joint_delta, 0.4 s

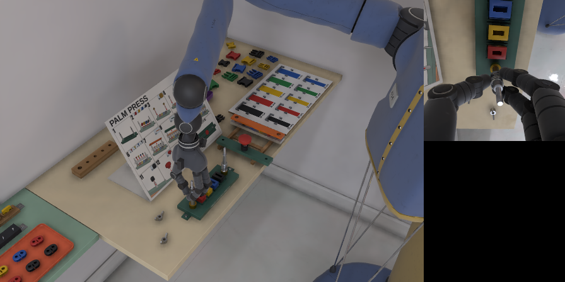R joints 101 22 -112 107 -66 5 26, 705 0 85, 0 7 -100, -84 54 4, 6, tips 0 -16 176, 15 17 178, -15 7 177. Torso joints 694. Camera 604 997 1156, 3 -76 -65, -100 -3 0

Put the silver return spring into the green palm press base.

R484495484491518484494494t500504499i500490496m500501501
